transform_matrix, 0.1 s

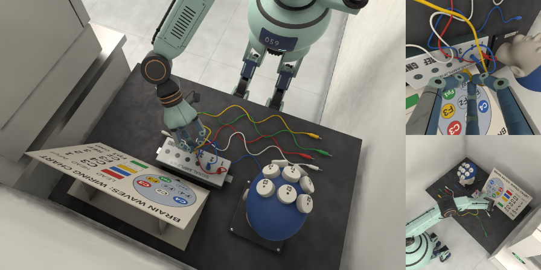R 643 -106 134, 37 52 -77, 45 63 64, 6, tips 0 -18 146, 8 0 144, -7 1 144. Base. Camera 897 37 839, -39 -17 -91, -39 92 -1
matrix: -0.815 0.449 0.368 0.643 0.580 0.626 0.521 -0.106 0.003 0.637 -0.771 0.134; gripper: 0.006; thumb: 0.000 -0.018 0.146; index: 0.008 0.000 0.144; middle: -0.007 0.001 0.144
base: 0.000 0.000 0.000

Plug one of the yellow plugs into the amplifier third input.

matrix: -0.797 0.407 0.446 0.656 0.602 0.591 0.537 -0.094 -0.045 0.696 -0.716 0.115; gripper: 0.003; index: -0.005 -0.001 0.137; middle: 0.005 -0.001 0.137
